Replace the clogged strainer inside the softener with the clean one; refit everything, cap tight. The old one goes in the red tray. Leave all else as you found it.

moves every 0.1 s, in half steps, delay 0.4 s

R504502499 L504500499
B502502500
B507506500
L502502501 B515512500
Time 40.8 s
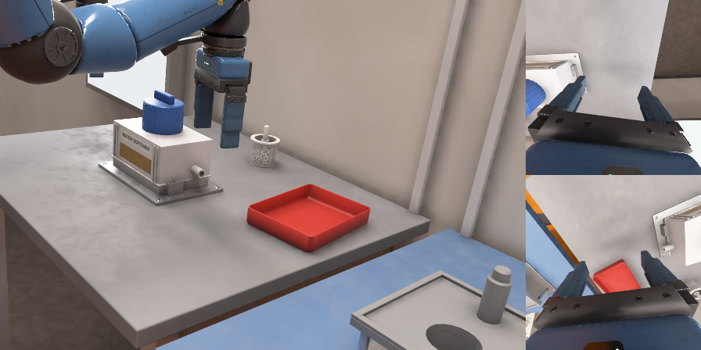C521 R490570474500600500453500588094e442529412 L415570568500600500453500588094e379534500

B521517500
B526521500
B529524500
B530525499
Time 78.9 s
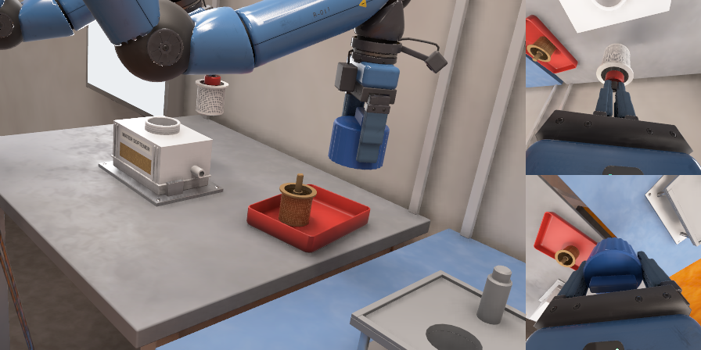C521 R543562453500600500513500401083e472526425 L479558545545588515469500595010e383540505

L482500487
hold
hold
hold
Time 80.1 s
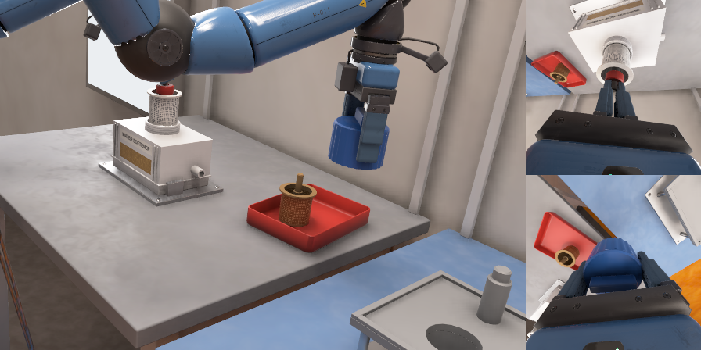C521 R543562453500600500513500401083e471526425 L461564532545588515469500595010e364540498

L498514499
hold
hold
hold
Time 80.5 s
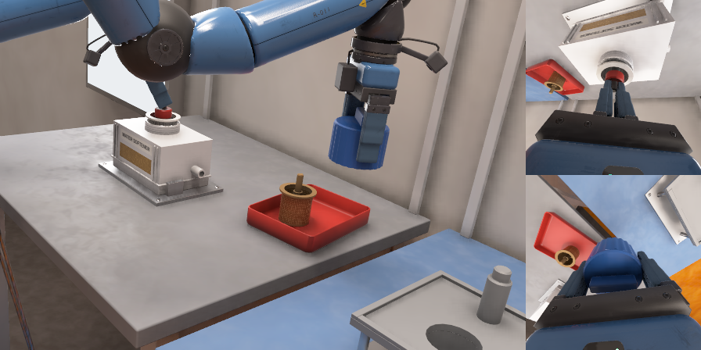C521 R543563453500600500513500401083e471526425 L461575532545588515469500595010e361539497

hold
L500496500
L500484500
L500472500
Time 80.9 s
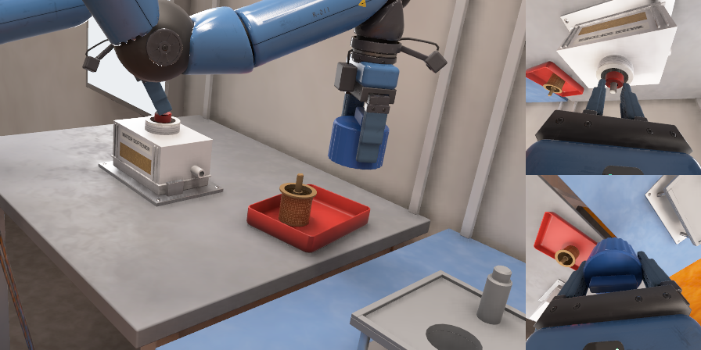C521 R543562453500600500513500401083e471526425 L461577532544588515469500595043e361539497

L500466500
L500468500
L500482500
hold
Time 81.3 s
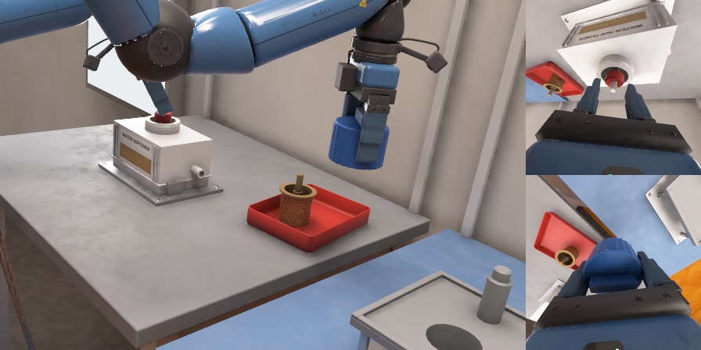C521 R543562453500600500513500401083e472526425 L461574532544588515469500595045e362540497

hold
R488498510500496500500 L491498511500496500500
R474498524500492500500 L483498526500492500500
R453498545501484498500 L468498549500486500500
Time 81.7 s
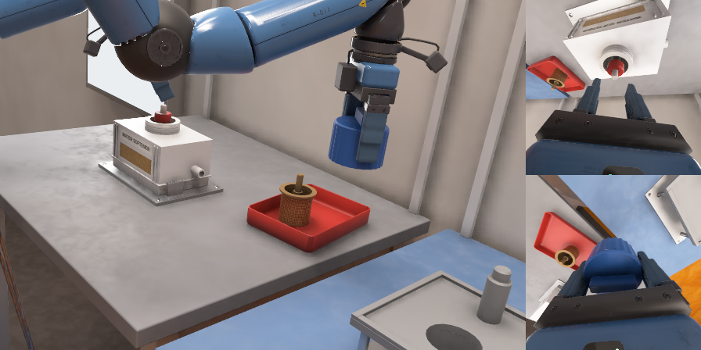C521 R543563453500600500513500401083e471526425 L461569532544588515469500595045e363540497

R437498562503478495500 L454498570500480500540
R427500571505476494500 L444498581500476500540
R424498574505474494500 L443498585500474500540
R424498574503474495500 L444498587500474500540
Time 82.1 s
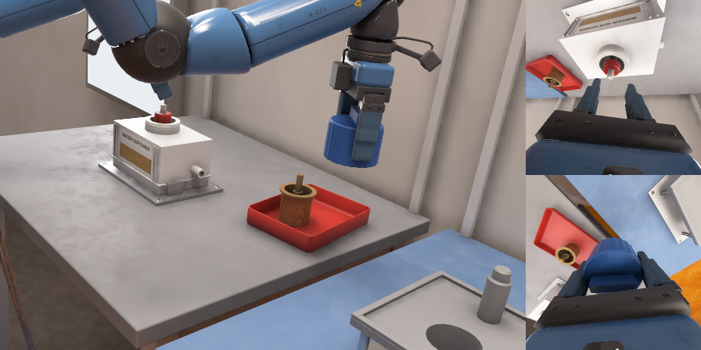C521 R539562457500600500517500402083e468528426 L459569536544588516465500594045e362540496

R424500574501474498500 L446496586502474499527
R424502574502474499500 L445496585502474501500
R424500574502474499500 L445498585501474502500
R424498574501474502500 L447498582500476500500
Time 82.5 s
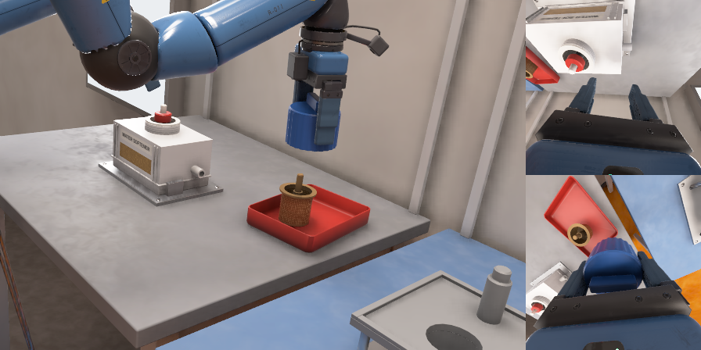C521 R523562472505600503536501407083e457532429 L447569554540588523449501586074e364539492

R424498574501474502500 L449498577502478499500
R422498575501474502500 L462498557501482502500
R421500573499474502500 L477498536501488502500
R423500572499474502500 L489498518
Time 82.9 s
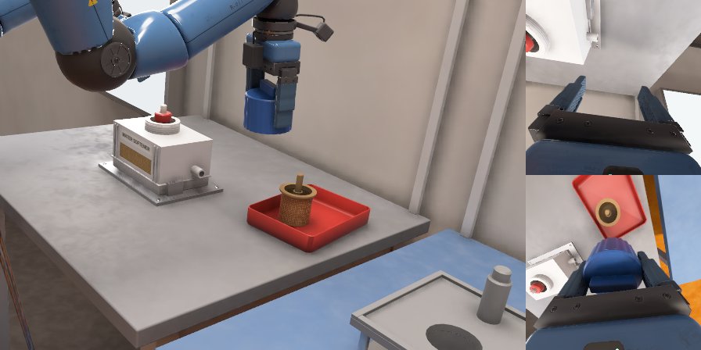C521 R506563489506600505554501416083e451533434 L435568573535588531433501575094e369540494

R423498572497474503500
R423498570495474504500
R423498570493474504500
R423498572495474504500
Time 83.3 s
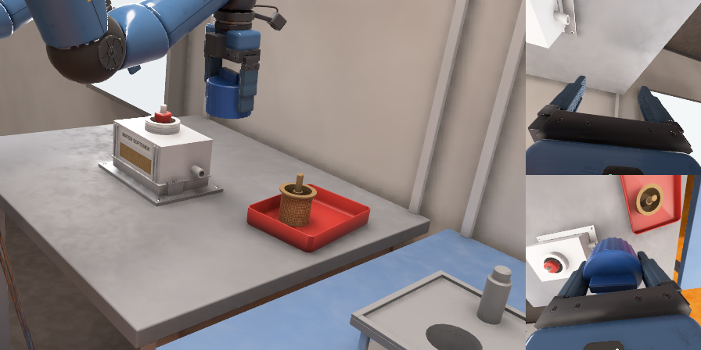C521 R489563505503600504570501428083e446532441 L428568584531588535425500567094e372540497

R426500569499474502500
R443510554502480501500
R462524534502488499500
R482548516502494499500
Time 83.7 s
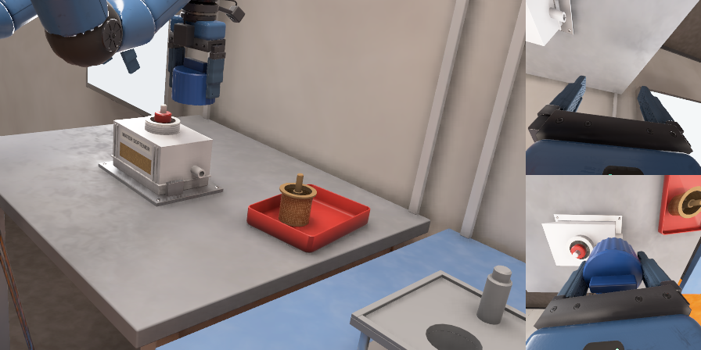C521 R472563521501600500583499444083e443527452 L428568584531588535425500567094e372540497

R495568504
R500564500
R502546499
R502532499500500500500 L500500500
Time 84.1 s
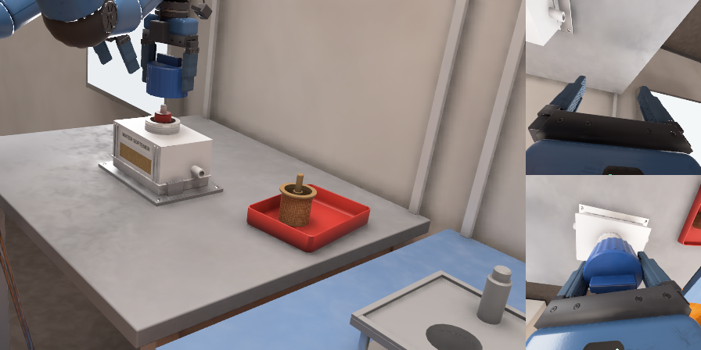C521 R461567532500600500589500455083e439525456 L428568584531588535425500567094e372540497

R500524500500504500500
R500512500500524500500
R500504500502550499500
R500504500500580500500
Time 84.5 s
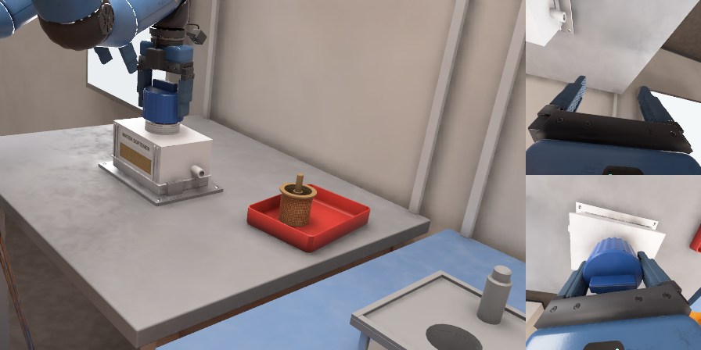C521 R461579532500600500589500455083e439525455 L428568584531588535425500567094e372540497

R500504500500604500500
R500504500500614500500
R500504500500614500500
R500504500500614500500
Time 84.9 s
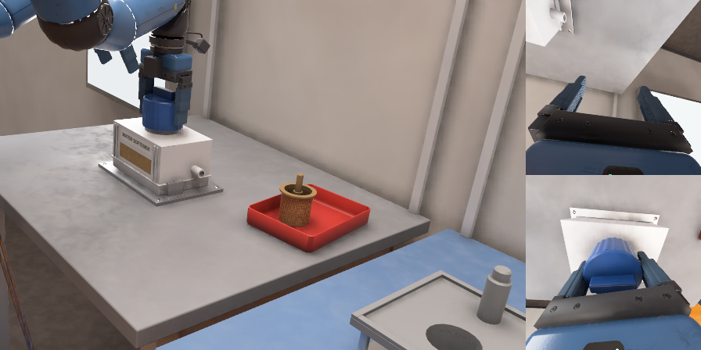C521 R460581532500600500574500433083e439526455 L428568584531588535425500567094e372540497

R500504500500616500500
R500504500500616500500
R500504500500616500500
R500504500500616500500
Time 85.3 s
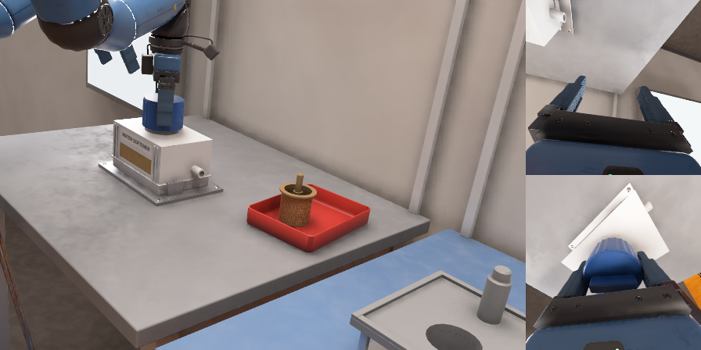C521 R460581532500600500499500400083e439525455 L428568584531588535425500567094e372540497

R500504500502616499500
R500504500502614499500
R500504500502614499500
R500504500502616499500
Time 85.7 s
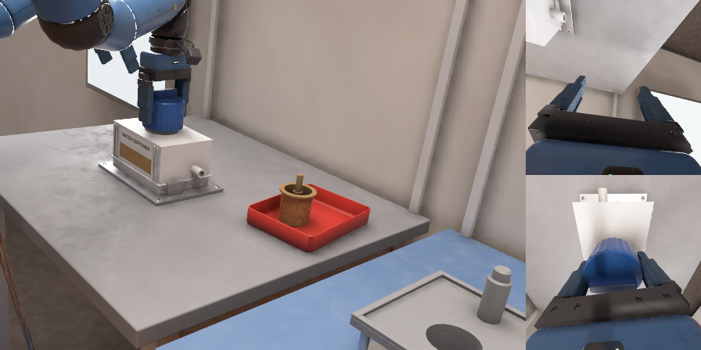C521 R460582532500600500422500437083e439525455 L428568584531588535425500567094e372540497

R499504498502616499500
R499504498502616499500
R499504498500616500500
R499504498500616500500
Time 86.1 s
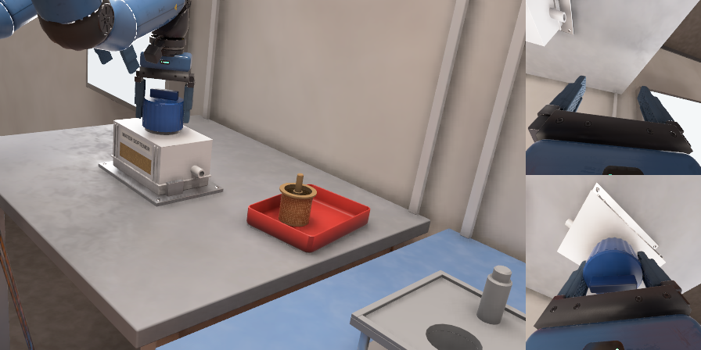C521 R461582532500600500402500519083e439525455 L428568584531588535425500567094e372540497

R499504498500616500500
R500504500500614500500
R500504500500614500500
R498504501500616500500
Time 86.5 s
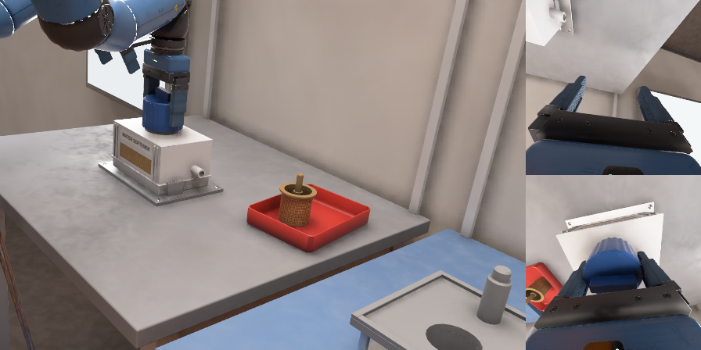C521 R461582532500600500452500588083e439526455 L428568584531588535425500567094e372540497

R498504501500616500500
R498504501500616500500
R500504500500616500500
R500504500500616500500
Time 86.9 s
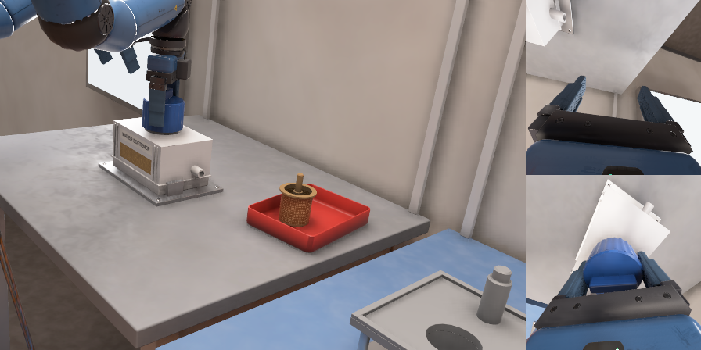C521 R461582532500600500536500593083e439525455 L428568584531588535425500567094e372540497

R500504500500606500500
R500504500500566500500
R500504500500524500500
hold
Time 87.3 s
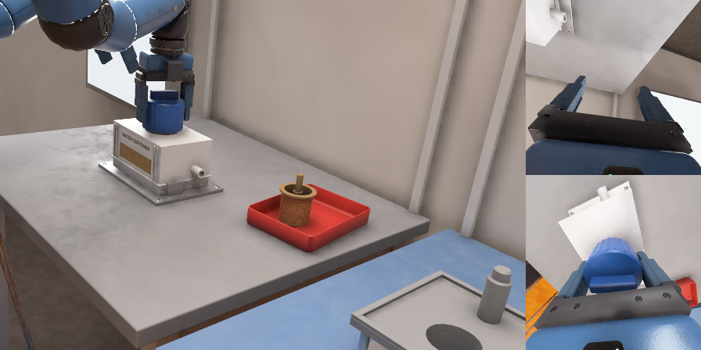C521 R461582532500600500595500532083e439525455 L428568584531588535425500567094e372540497

hold
R501504502500502500514
hold
hold
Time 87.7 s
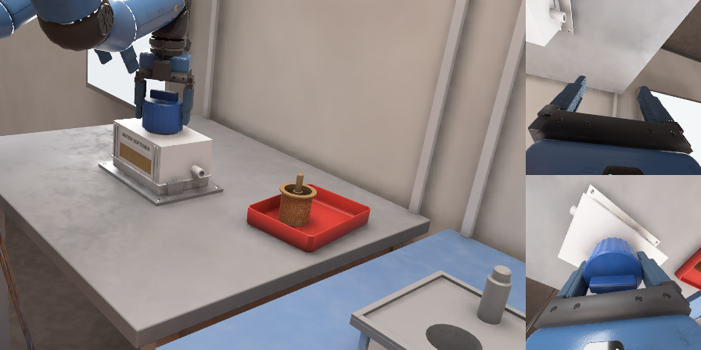C521 R461582532500600500600500493083e439525455 L428568584531588535425500567094e372540497

hold
R500500500500492500500
R499498498500452500500
R499498498500408500500
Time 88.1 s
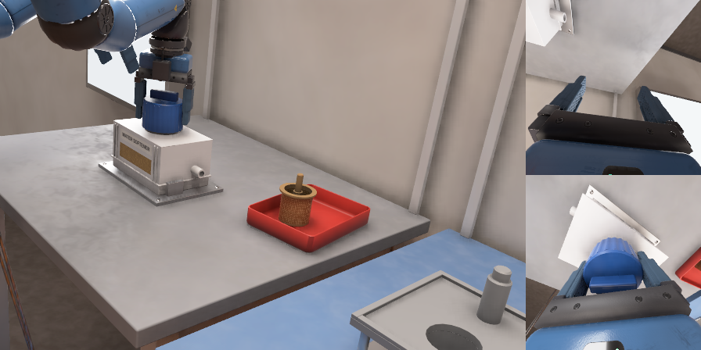C521 R461583532500600500600500492094e439525455 L428568584531588535425500567094e372540497

R499498498500390500500
R500500500500388500500
R500500500500388500500
R500500500500388500500
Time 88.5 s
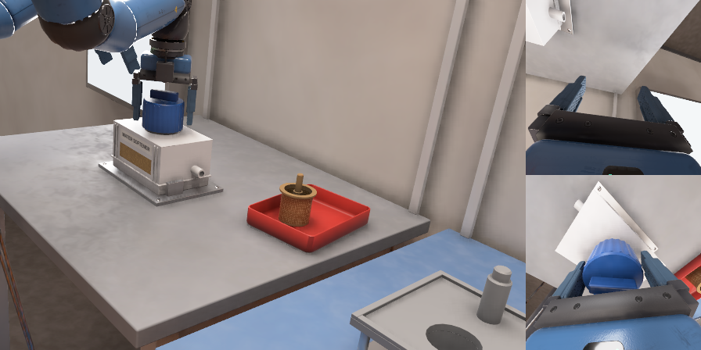C521 R461583532500600500596500528094e439526455 L428568584531588535425500567094e372540497

R500500500500386500500
R500498500500386500500
R500498500500388500500
R500500500500388500500
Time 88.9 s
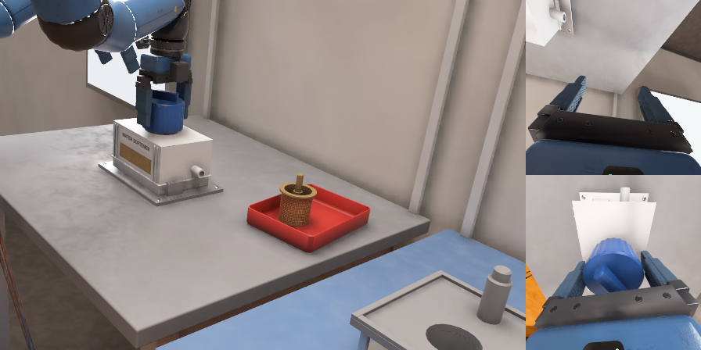C521 R461583532500600500542500591094e439526455 L428568584531588535425500567094e372540497

R500500500500388500500
R500498500500388500500
R499498498500386500500
R499500498500386500500
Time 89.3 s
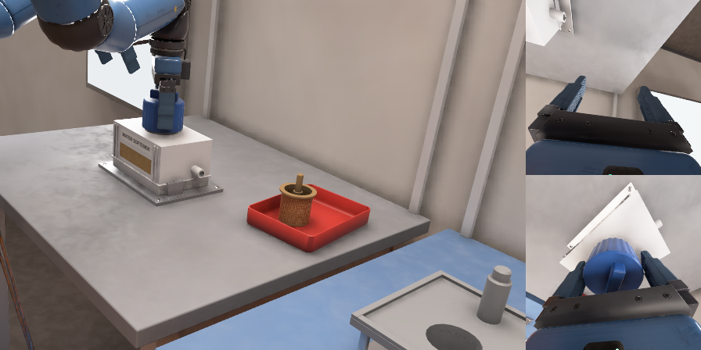C521 R461583532500600500458500591094e439526455 L428568584531588535425500567094e372540497

R500500500499388498500
R500498500499396498476
R498498501498434501500
hold
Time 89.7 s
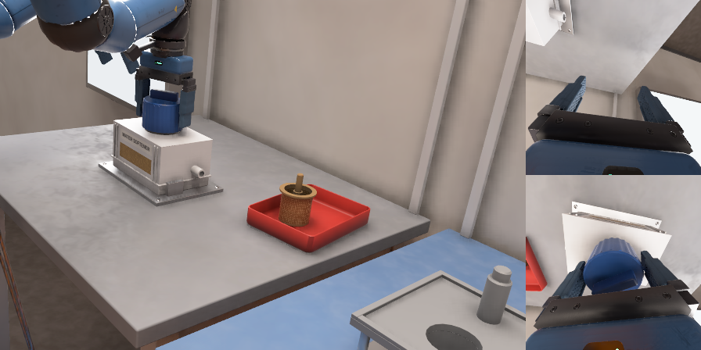C521 R461583532500600501404500526094e439526455 L428568584531588535425500567094e372540497

R500500500500498500500
hold
hold
R500500500502508499500
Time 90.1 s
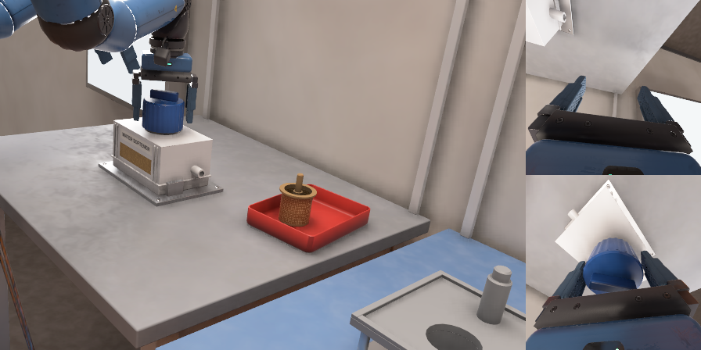C521 R460582532500600500403500476086e439525455 L428568584531588535425500567094e372540497

R500500500500548500500
R500500500500590500500
R500500500500610500500
R500500500500612500500
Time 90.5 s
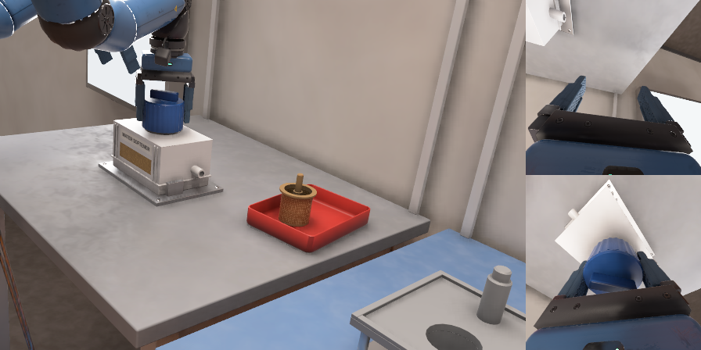C521 R460582532500600500402500479082e439525455 L428568584531588535425500567094e372540497

R500500500500612500500
R500500500500614500500
R500500500500614500500
R500500500500614500500
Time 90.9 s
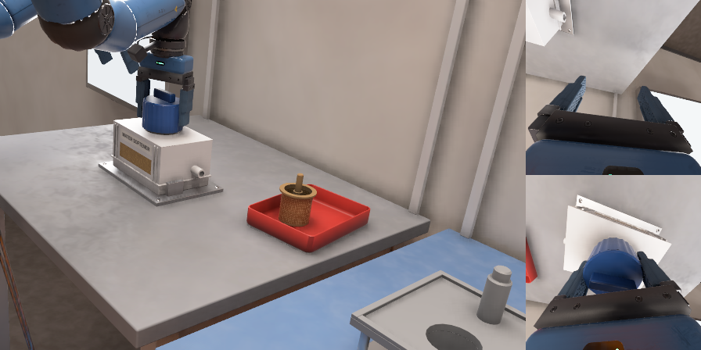C521 R461583532500600500415500552082e439525455 L428568584531588535425500567094e372540497

R500500500500612500500
R500500500500612500500
R500500500500614500500
R500500500500614500500
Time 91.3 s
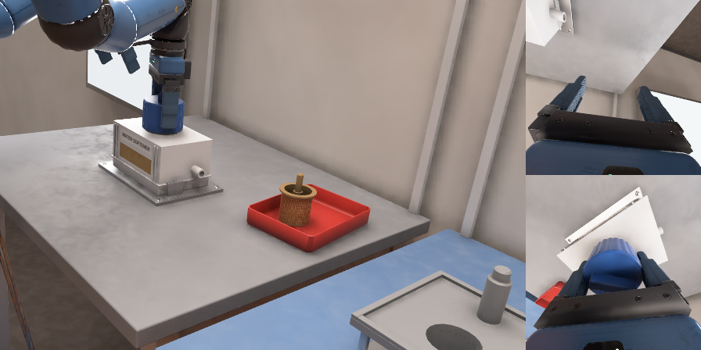C521 R461583532500600500485500599082e439526455 L428568584531588535425500567094e372540497

R500500500500614500500
R500500500500612500500
R500500500500612500500
R500500500500606500514
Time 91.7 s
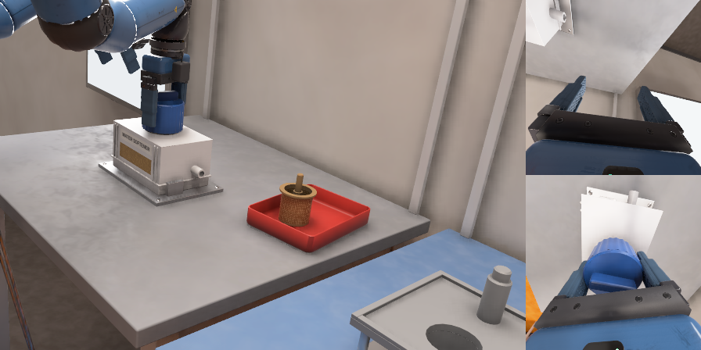C521 R461583532500600500565500576082e439526455 L428568584531588535425500567094e372540497

R500500500500566500500
R500500500500522500500
hold
hold
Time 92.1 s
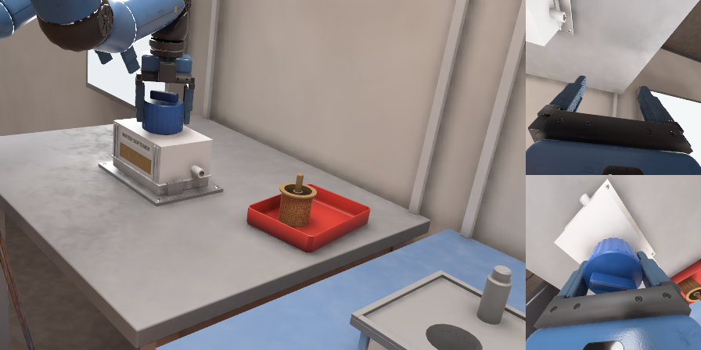C521 R461583532500600500600500502082e439526455 L428568584531588535425500567094e372540497

hold
R500500500500492500500
R500500500500452500500
R500500500500410500500
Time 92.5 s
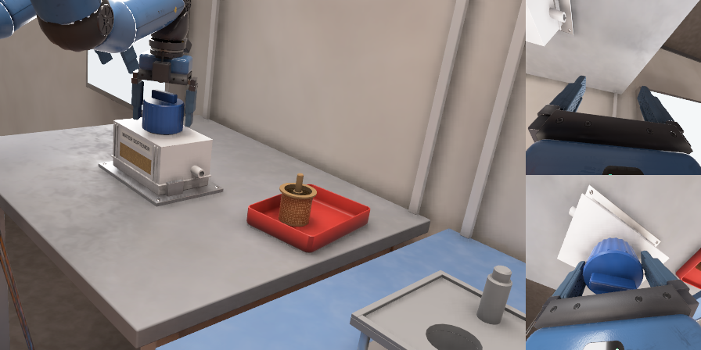C521 R461583532500600500600500492094e439526455 L428568584531588535425500567094e372540497

R500500500500390500500
R500500500500386500500
R500498500500386500500
R499498498500388500500
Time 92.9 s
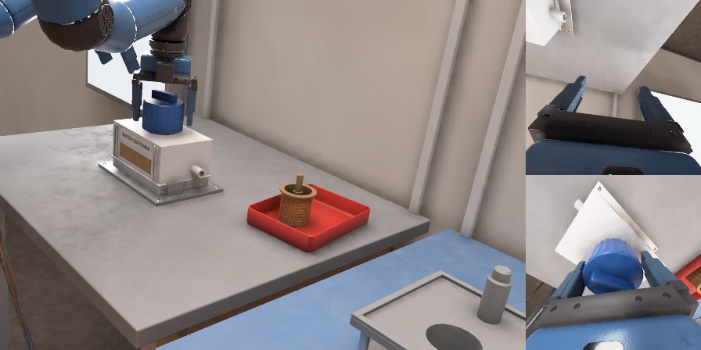C521 R461583532500600500596500527094e439526455 L428568584531588535425500567094e372540497

R499500498500388500500
R500500500500388500500
R500500500500386500500
R500500500500388500500
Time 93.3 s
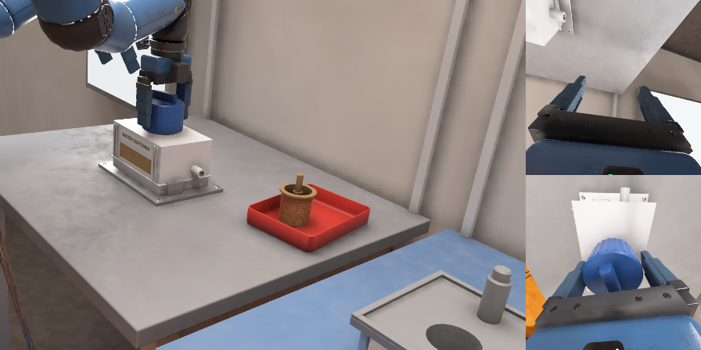C521 R461583532500600500541500591094e439526455 L428568584531588535425500567094e372540497

R500500500500388500500
R500498500500386500500
R500498500499386498500
R500500500499388498500
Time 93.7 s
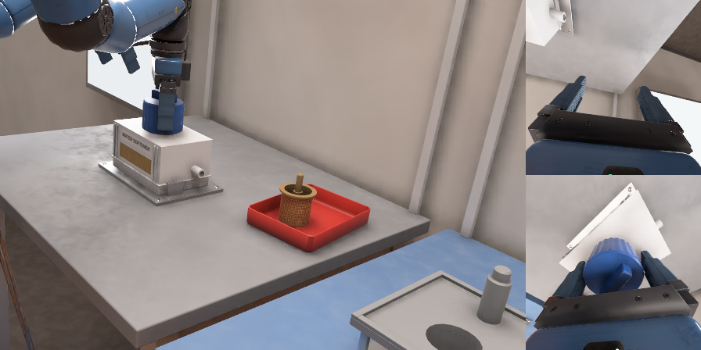C521 R461583532500600500458500591094e439526455 L428568584531588535425500567094e372540497

R498500501500388500500
R498500501500394500476
R500498500500434500500
R499500498500478500500
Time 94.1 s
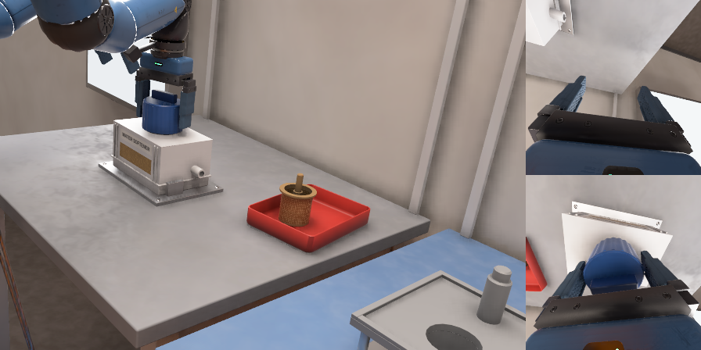C521 R461583532500600500404500527094e439526455 L428568584531588535425500567094e372540497

hold
hold
R500498500
R500498500500508500500
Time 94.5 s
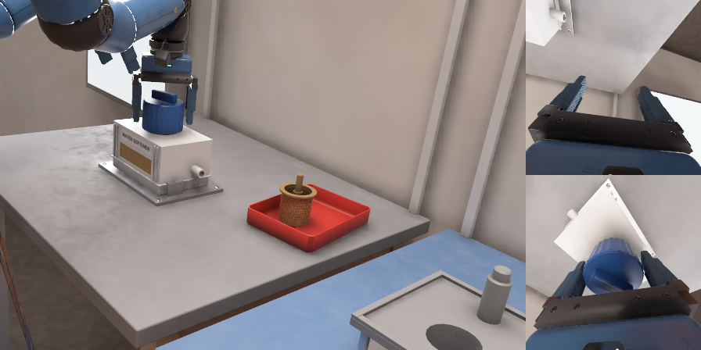C521 R461583532500600500403500476087e439526455 L428568584531588535425500567094e372540497

R500500500500546500500
R500500500500588500500
R500500500500606500500
R500500500500608500500
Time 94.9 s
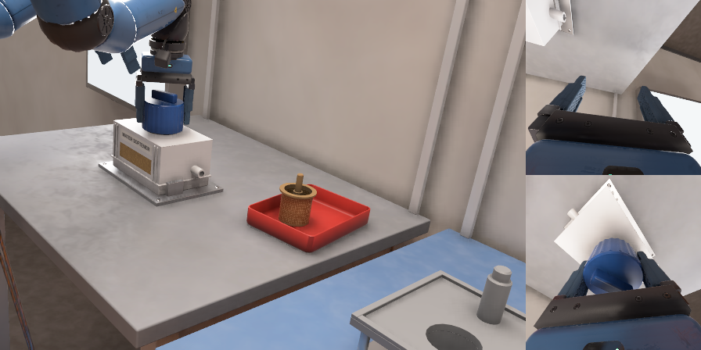C521 R461583532500600500402500478082e439526455 L428568584531588535425500567094e372540497

R500500500500608500500
R500500500500608500500
R500500500500608500500
R500500500500608500500
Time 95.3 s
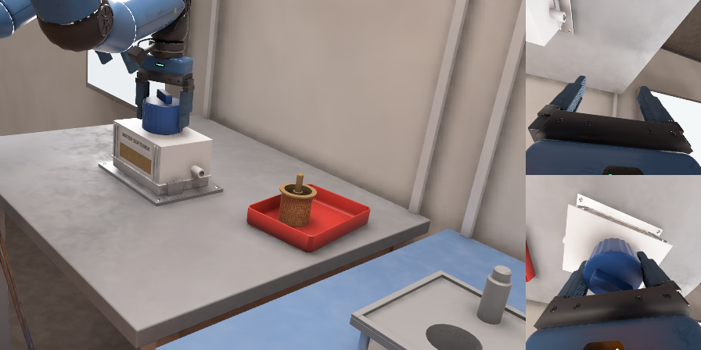C521 R461583532500600500413500550082e439526455 L428568584531588535425500567094e372540497

R500500500500608500500
R500500500500608500500
R500500500500608500500
R500500500500608500500
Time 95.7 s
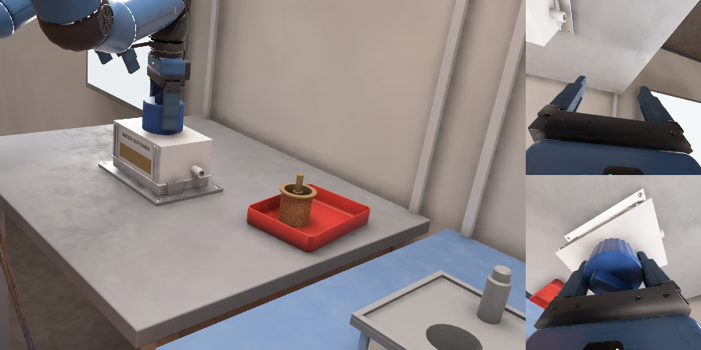C521 R461583532500600500478500598082e439526455 L428568584531588535425500567094e372540497

R500500500500608500500
R500500500502608499500
R500500500502608499500
R500500500502604499500
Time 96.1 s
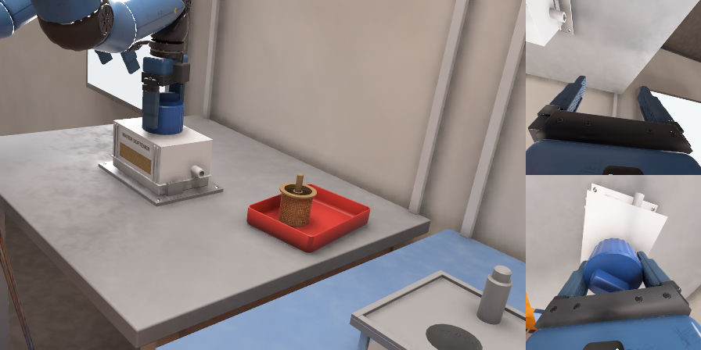C521 R461584532500600500557500582082e439525455 L428568584531588535425500567094e372540497

R500500500502580499500
R500500500502552499500
R500500500500534500500
hold
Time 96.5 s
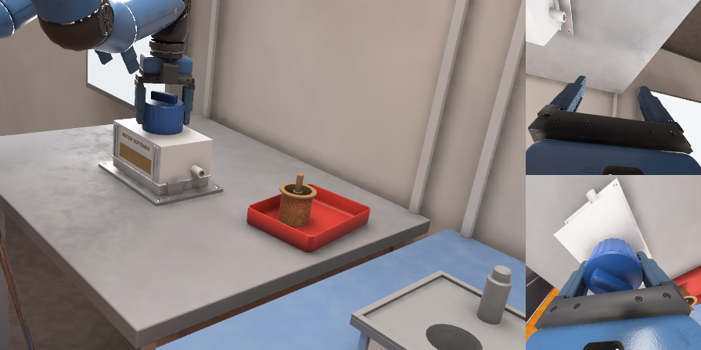C521 R461584532500600500599500516082e439525455 L428568584531588535425500567094e372540497

hold
R500500500500510500514
hold
hold
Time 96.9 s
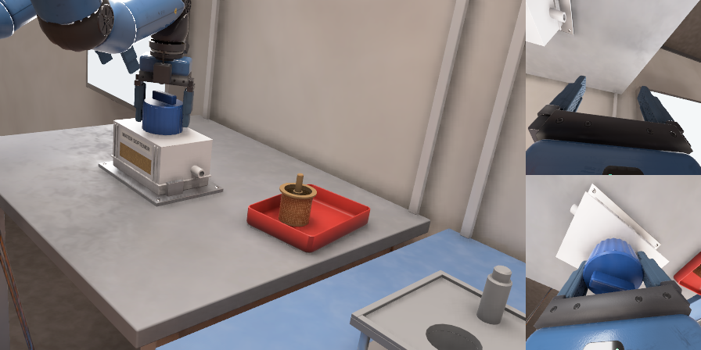C521 R461584532500600500600500497082e439526455 L428568584531588535425500567094e372540497

hold
R500496500
R499484498
R500466500
R500438500
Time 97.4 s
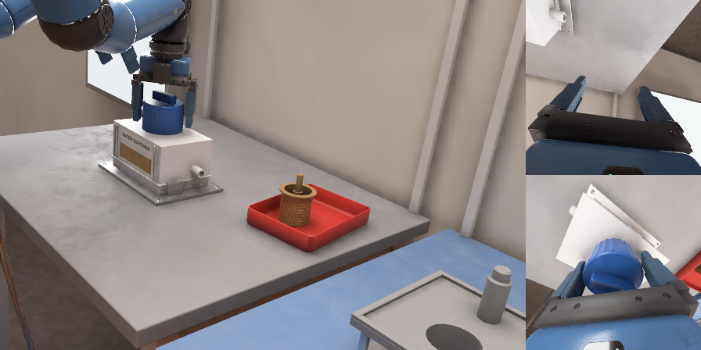C521 R461584532500600500600500493094e439526455 L428568584531588535425500567094e372540497

R502418499
R508422493500502500500
R519440488498504501500
R547464474498510501500
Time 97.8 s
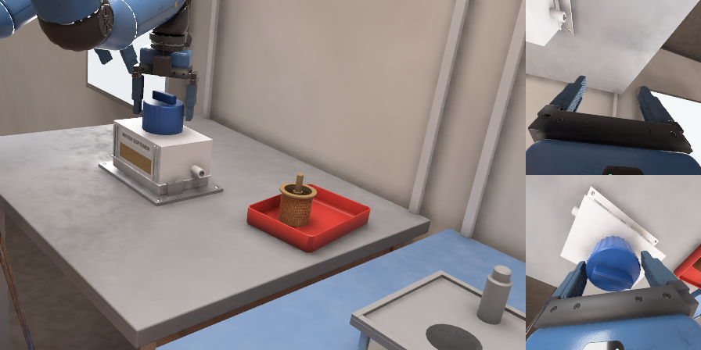C521 R461576532500600500600500492094e439525455 L428568584531588535425500567094e372540497

R572484460500514500500
R582496453500516500500
R580496454500516500500
R560496464500512500500
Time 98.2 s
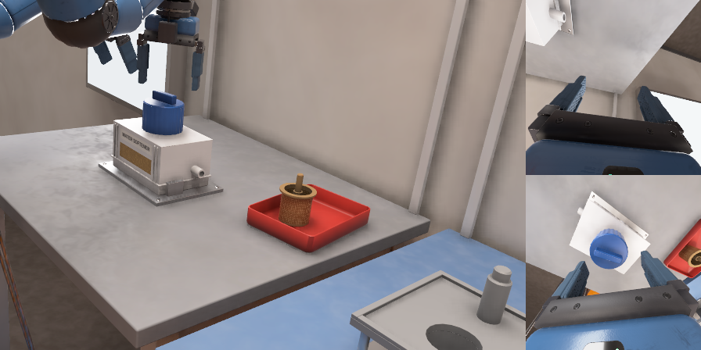C521 R466562529500600500599500488094e442525456 L428568584531588535425500567094e372540497

R535498477
R516498491498502499500
hold
hold
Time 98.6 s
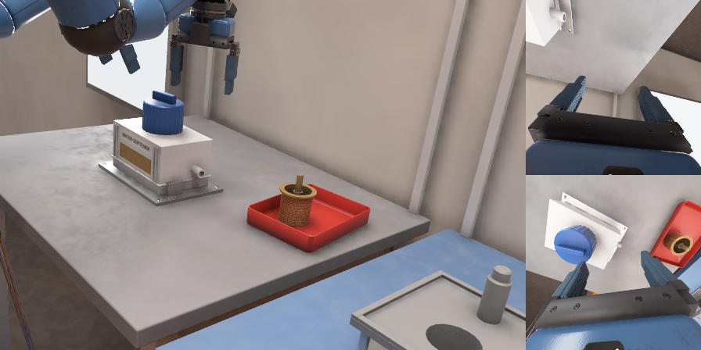C521 R482562520500600501597501477094e448526451 L428568584531588535425500567094e372540497

hold
hold
hold
hold
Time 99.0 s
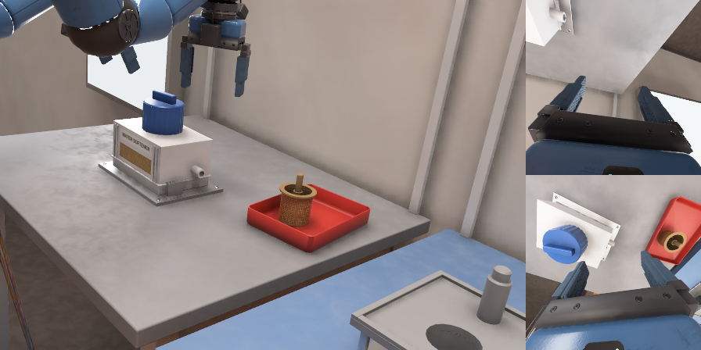C521 R484561519500600500597500476094e449526451 L428568584531588535425500567094e372540497

hold
hold
hold
hold
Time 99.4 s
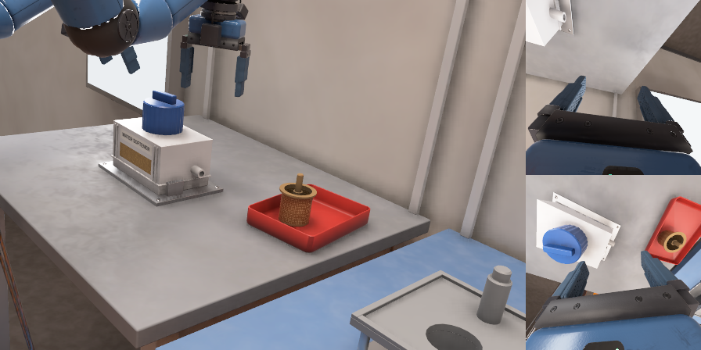C521 R484561519500600500597500476094e449526451 L428568584531588535425500567094e372540497

hold
hold
hold
hold
hold
